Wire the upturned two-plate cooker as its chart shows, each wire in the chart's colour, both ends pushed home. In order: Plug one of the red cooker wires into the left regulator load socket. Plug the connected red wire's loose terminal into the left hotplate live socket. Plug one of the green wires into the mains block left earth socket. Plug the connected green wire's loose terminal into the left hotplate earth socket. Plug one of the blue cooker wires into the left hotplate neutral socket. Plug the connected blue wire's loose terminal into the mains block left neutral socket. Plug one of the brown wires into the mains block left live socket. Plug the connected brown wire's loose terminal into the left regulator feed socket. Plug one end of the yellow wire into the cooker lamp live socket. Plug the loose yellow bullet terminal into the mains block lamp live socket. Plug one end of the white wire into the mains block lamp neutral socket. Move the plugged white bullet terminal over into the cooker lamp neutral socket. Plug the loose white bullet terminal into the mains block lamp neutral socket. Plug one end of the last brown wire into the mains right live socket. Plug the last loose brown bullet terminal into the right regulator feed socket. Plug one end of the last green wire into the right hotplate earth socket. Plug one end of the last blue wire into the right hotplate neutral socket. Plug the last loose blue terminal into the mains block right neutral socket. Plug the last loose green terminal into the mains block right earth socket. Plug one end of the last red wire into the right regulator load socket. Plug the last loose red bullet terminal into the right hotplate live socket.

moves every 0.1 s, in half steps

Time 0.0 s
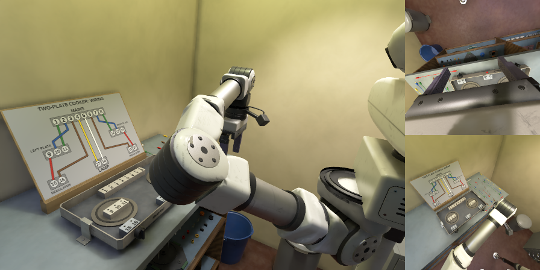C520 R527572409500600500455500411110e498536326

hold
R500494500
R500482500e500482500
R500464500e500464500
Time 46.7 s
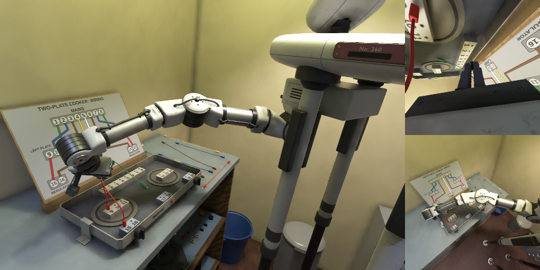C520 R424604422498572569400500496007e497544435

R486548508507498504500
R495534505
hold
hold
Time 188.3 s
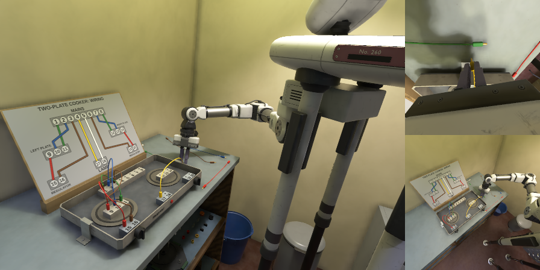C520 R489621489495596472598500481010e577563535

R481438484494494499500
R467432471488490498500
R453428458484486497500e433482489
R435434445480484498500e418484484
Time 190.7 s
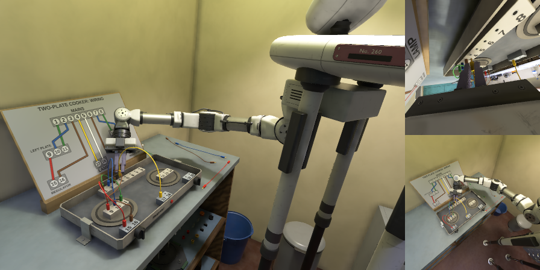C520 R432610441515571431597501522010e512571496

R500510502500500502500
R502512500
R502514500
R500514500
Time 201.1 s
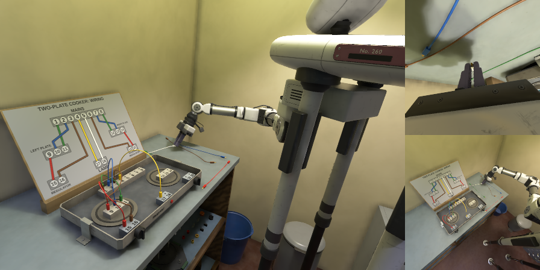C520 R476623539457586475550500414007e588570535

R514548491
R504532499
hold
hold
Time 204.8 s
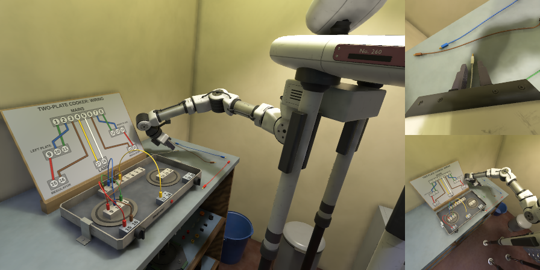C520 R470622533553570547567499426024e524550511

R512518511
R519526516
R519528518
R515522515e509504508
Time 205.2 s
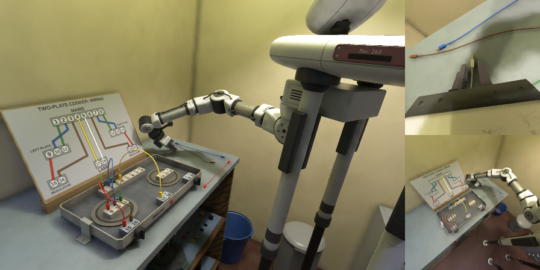C520 R473625535553570547567499426024e526552513

R510516510e504498503
R505506505e500500502
Re502502502
R502502500500500500476
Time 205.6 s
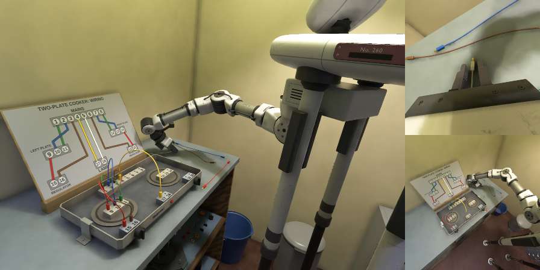C520 R475628537553570547567499426024e526552514

hold
hold
hold
hold
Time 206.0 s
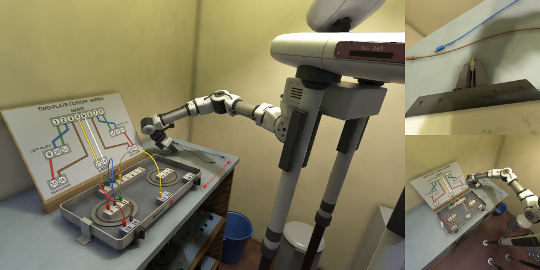C520 R475628537553570547567499426008e526552514

hold
hold
hold
R501480504500500502500
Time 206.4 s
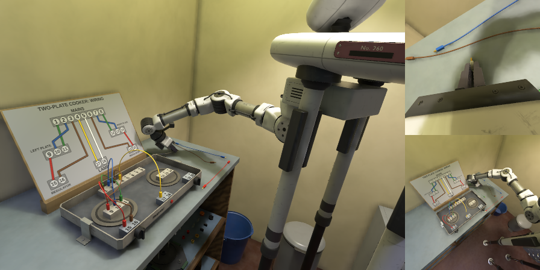C520 R475628537553570547567499426007e526552514

R502460509499500504500
R505442517496502509500
R510442524493502515500
R513438539489502522500e558450536
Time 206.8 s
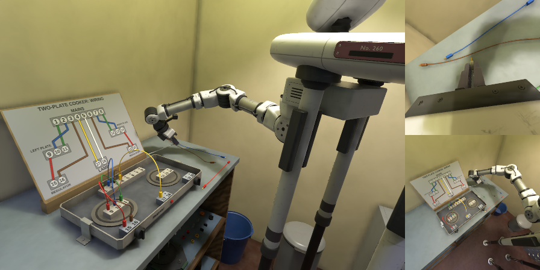C520 R476617541548576545566502425007e532545518

R516436552487504526500e572450539
R520428563484506531500e586448539
R523422568482506537500e598452540
R526414566480506541500e607454535
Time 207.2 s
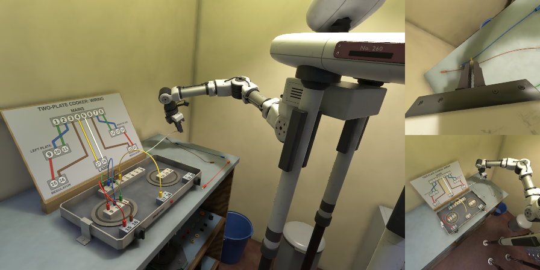C520 R480605552533587535563507423007e548535525

R525408558480506541500
R524402543478506540500
R525398529478506540500
R526394513476506540500e590474509
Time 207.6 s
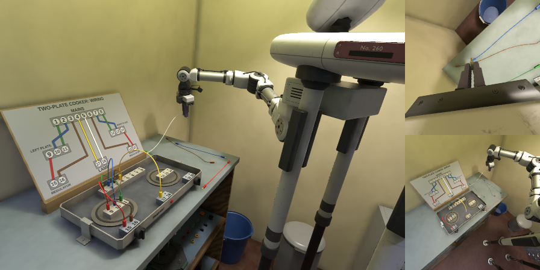C520 R485583561505598519556513418007e568529530

R525390499476506538500e581474504
R523388486477506536500e573478500
R522390482477508536500e569488499
R522392480477508536500e568492497
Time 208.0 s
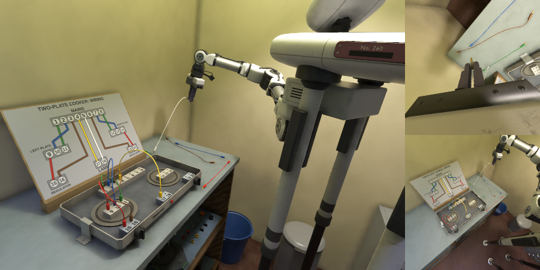C520 R490561559480598503548513413007e584524531

R523396478475506536500e560498497
R521414465472506537500e567514499
R520442451470506539500e571534504
R514498440475504534500e574554506
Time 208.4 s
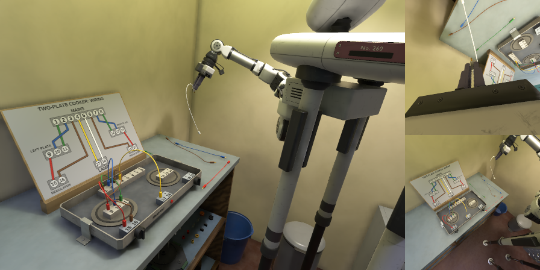C520 R494545551455589487542508410007e597526531

R504546436481502525500e564568506
R497578432484502517500e556576505
R493584431487502516500e544574503
R487580430489502514500e539566499
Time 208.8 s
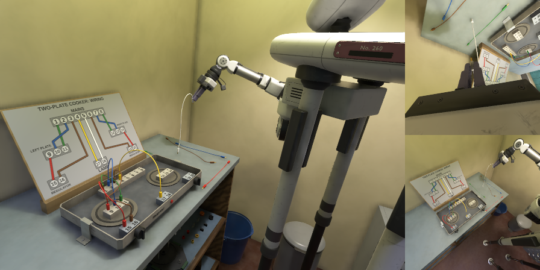C520 R494560537444580480540505408007e609540532

R482576425489502512500e525554499
R473576417492500509500
R465574410492500509500
R456568404495500507500e482532507
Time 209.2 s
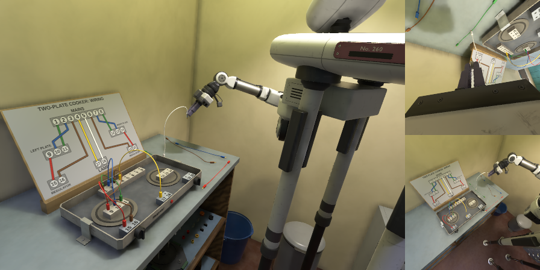C520 R488575521438575476539502408007e612551532

R450564401495500507500e472520509
R447560398497500506500
R443556397
R438550398497500504500e428502514
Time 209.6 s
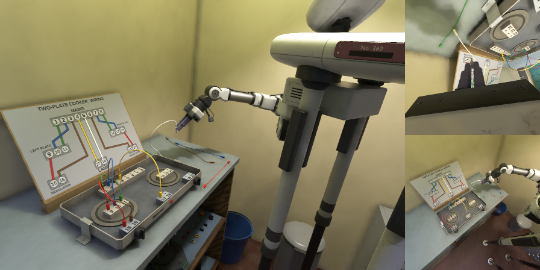C520 R477586500436573475538501408007e604554534

R436544398e416498514
R432538399498500502500
R431534397e391500505
R426530398e382500499
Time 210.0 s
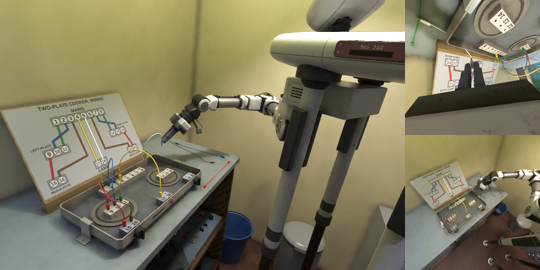C520 R465593483435572473538500408007e585554536

R424526399e378502490
R424522399e375508482
R426522402
R430524409
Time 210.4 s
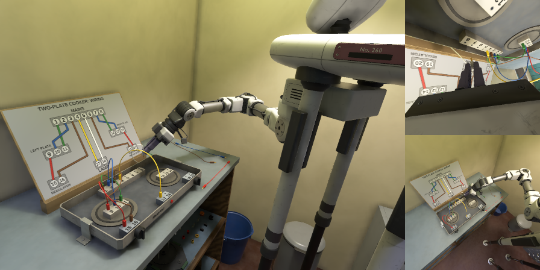C520 R448599460435572474538501408007e560555532

R434526420e399518462
R442532434e417520463
R451536448e435524467
R470544468e461528478
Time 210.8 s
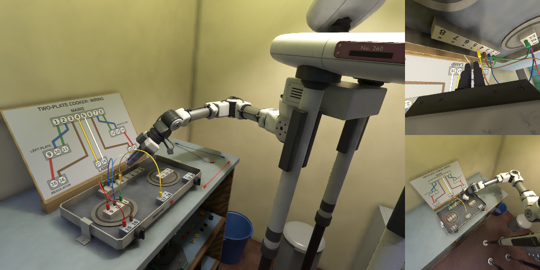C520 R437605447435572474538501408007e542559525

R485542485
R496530497
hold
hold
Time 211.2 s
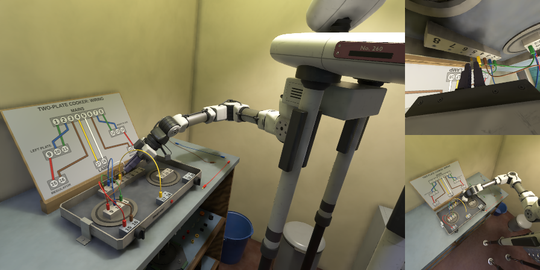C520 R436610446435571474538501408007e540563523

hold
hold
R500504500
R500508500
R500512500498500502500
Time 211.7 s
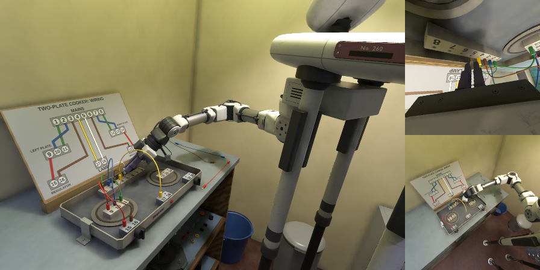C520 R436611446435571474538501408007e540564523

R500514502
R500514502
R500512500
R500514500
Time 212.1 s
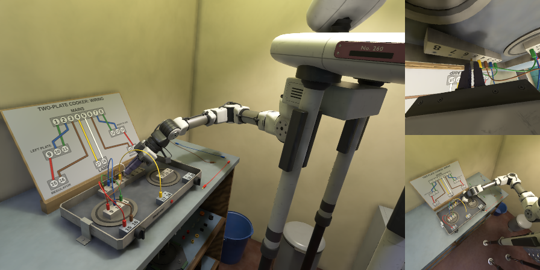C520 R436613447434570473538500408007e541566523

R500516500
R500520500
R500524500
R498526500
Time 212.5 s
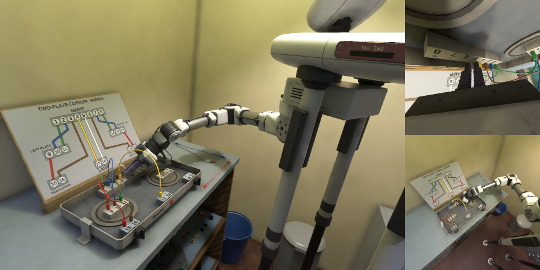C520 R436615447433569473538500408007e541568523

R500526500
R500528502
R500534502
R498504502500500500500
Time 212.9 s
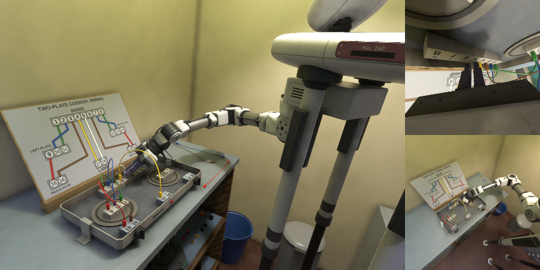C520 R436615446432568472538500408007e542569523

hold
hold
hold
hold
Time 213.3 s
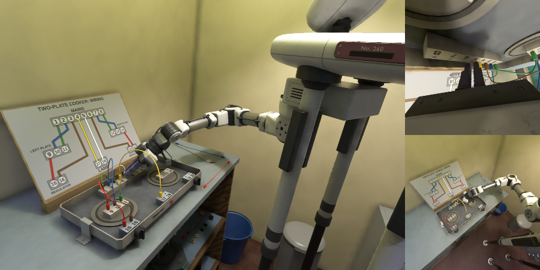C520 R436615447433568472539500408007e542569523

hold
R498500500
R498498500
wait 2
R498498502500500500510
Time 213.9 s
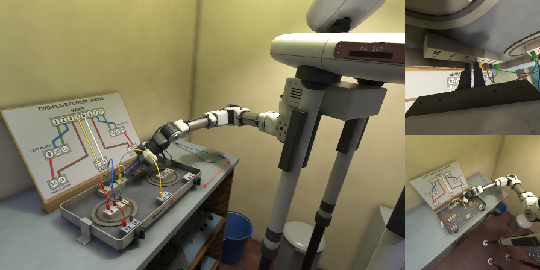C520 R436615446433569472538500408007e542569523

R498498502500500500509
hold
hold
hold
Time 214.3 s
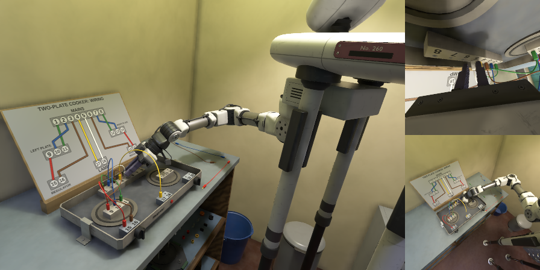C520 R436614447433569472538500408016e542569523

hold
R511494498
R531486498
R549478499502500498500e527480518
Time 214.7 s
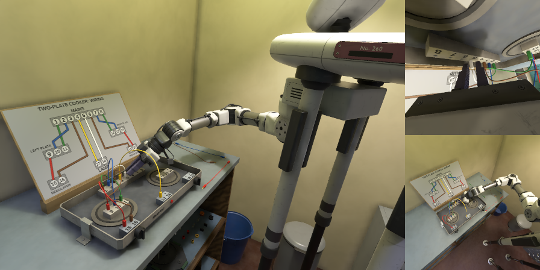C520 R440613446433569472538500408016e543569524

R563472502505498497500
R566470509509496494500
R566470517514492491500
R563472531524488482504
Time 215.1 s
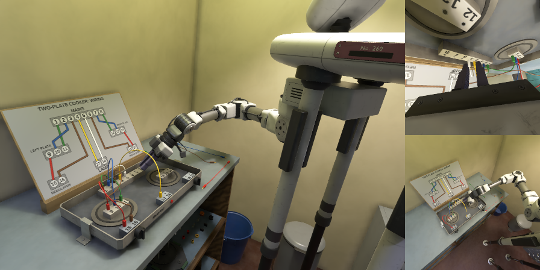C520 R453607449437574476542506409016e550561528

R563472545533482476500e519390508
R560472559541478469507
R556476566543474466500
R547480572544472462500
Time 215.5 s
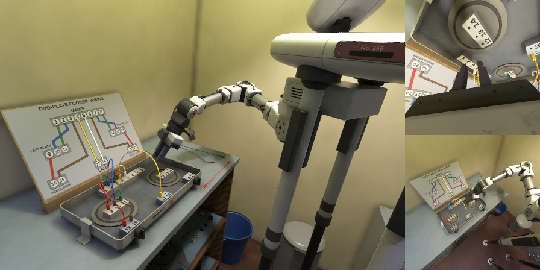C520 R464602460457590490558519421023e554540529

R538486579543470459500
R527492583541470459500
R520496587539468457500
R512500586535468458500e467464473
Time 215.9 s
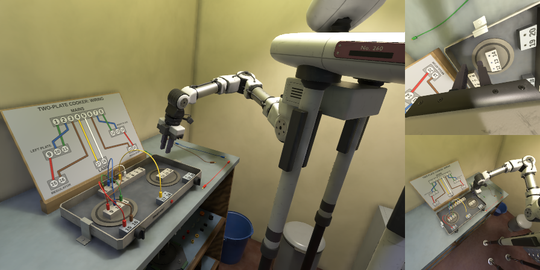C520 R470600477484598510578519441023e551529525

R505504580528472459500e462476474
R496508573524476462500e456486473
R489514565521480467500e454498475
R483516556518482473500e458504477
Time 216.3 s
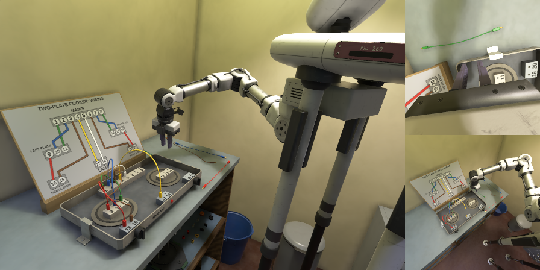C520 R469602491505597524590506456023e543526520

R483516546512486478500e463512482
R486510530509490485500e472508486
R493506515e487504493
Re496498497
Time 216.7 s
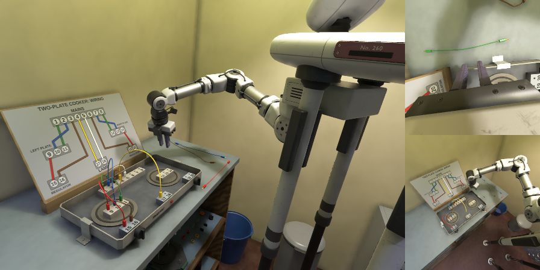C520 R466604496513595530592500462023e538527517

hold
hold
R486498487491500504500
R469498473482502509500
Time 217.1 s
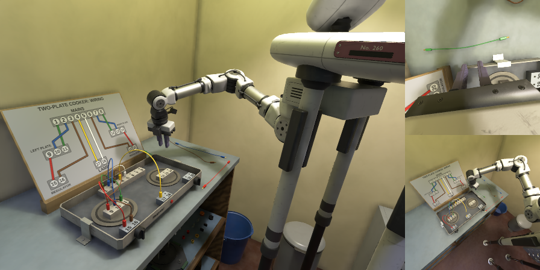C520 R465603495511596526592500462023e538527517

R452498456471502513500
R440498443464502515500e485534501
R430498433460500519500e485542501
R424498428455500522503e482552500
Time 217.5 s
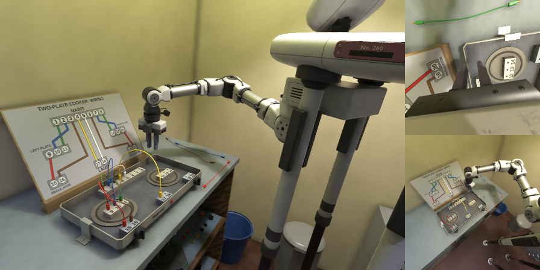C520 R452603483500600502592501461023e535534518

R426502422453502521500e484560501
R426504422453502521500e484564499
R428506421453502521500e479568494
R432508421453502521500e481570492
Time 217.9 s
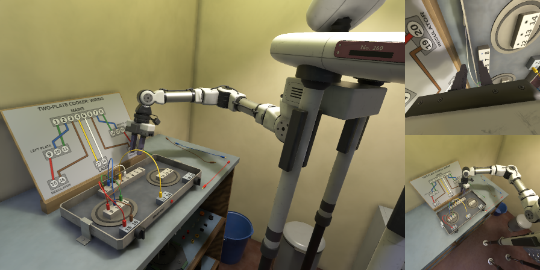C520 R438604468486594470591500459026e531547517

R437510426455502520500
R444508432460502519500
R456506444468500516500
R469506461477500512500
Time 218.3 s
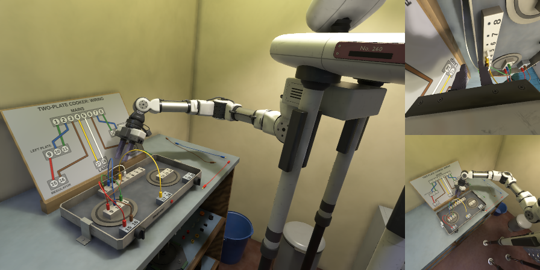C520 R428606455476582448591500459026e527560514

R484504478487500506500
hold
hold
hold
hold
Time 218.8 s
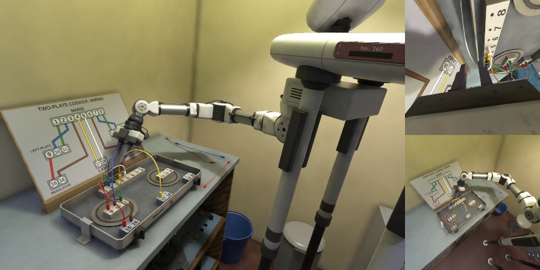C520 R426606453475579444591500459026e527564513

R498494498504510493500e493476496
R497488493507522483497
R494478487511538474500
R493478482515548466500
